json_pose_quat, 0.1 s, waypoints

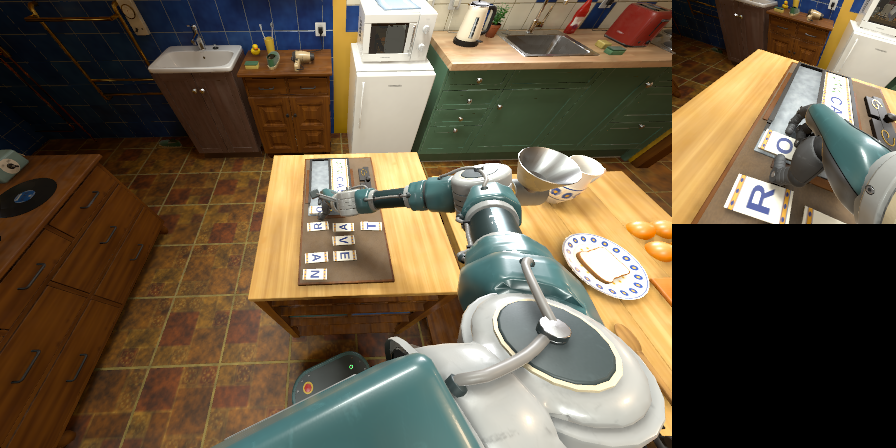R 621 -164 15, 15 42 -89, 94 -33 1, 21, tips 17 21 107, 17 71 107, 7 44 65, -10 42 58, -22 41 53. Base. Head -22 56. Camera 120 -31 683, 52 -21 -83, -38 -93 0
{"arm": {"position": [0.621, -0.164, 0.015], "rotation": [0.131, -0.793, -0.564, -0.190], "gripper": 0.021, "thumb": [0.017, 0.021, 0.107], "index": [0.017, 0.071, 0.107], "middle": [0.007, 0.044, 0.065], "ring": [-0.010, 0.042, 0.058], "little": [-0.022, 0.041, 0.053]}, "base": [0.000, 0.000, 0.000], "head": [-0.385, 0.973]}

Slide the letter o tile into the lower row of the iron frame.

{"arm": {"position": [0.623, -0.165, 0.017], "rotation": [0.092, -0.786, -0.573, -0.214], "gripper": 0.028, "thumb": [0.016, 0.018, 0.107], "index": [0.016, 0.076, 0.107], "middle": [0.007, 0.044, 0.072], "ring": [-0.010, 0.042, 0.060], "little": [-0.022, 0.040, 0.057]}, "head": [-0.377, 0.970]}
